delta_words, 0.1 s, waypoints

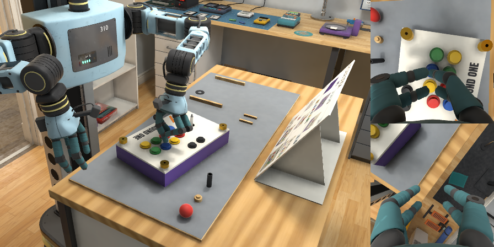R -240 529 704, 20 98 2, 12 0 -99, 44, tips 18 -30 131, 19 30 131, -19 30 131, -19 -30 131. L -36 585 886, -16 96 -25, -84 0 55, 0, tips 1 0 132, 19 -13 106, -19 -12 105, -19 13 106. Base. Camera 679, 2 52 86, 100 -3 0

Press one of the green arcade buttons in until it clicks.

R right 1 down 1 tipaway 0 close 1i500500500r500501499 L left 25 near 20 tipaway 0t500500500i500500500m500500500r500500500 B500500500
